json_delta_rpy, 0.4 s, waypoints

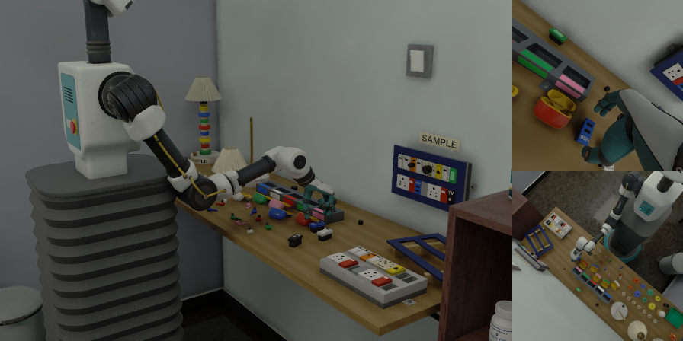R 594 -206 61, 0 0 -100, 100 -5 0, 61, tips 15 8 124, 23 85 125, 7 85 125, -10 40 66, -21 39 60. Base. Camera -479 -1541 682, 51 81 -27, 84 -54 -1

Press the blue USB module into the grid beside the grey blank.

{"arm": {"position": {"x": -0.5, "y": 0.2, "z": -32.0}, "thumb": {"thumb_x": -0.1, "thumb_y": -0.5, "thumb_z": 0.0}, "index": {"index_x": 0.0, "index_y": 0.2, "index_z": 0.0}, "middle": {"middle_x": 0.0, "middle_y": 0.2, "middle_z": 0.0}, "ring": {"ring_x": -0.1, "ring_y": 0.3, "ring_z": -0.7}, "little": {"little_x": 0.2, "little_y": 0.0, "little_z": 0.1}}, "base": {"forward": 0.1, "left": -0.1, "turn_left": 0.0}}
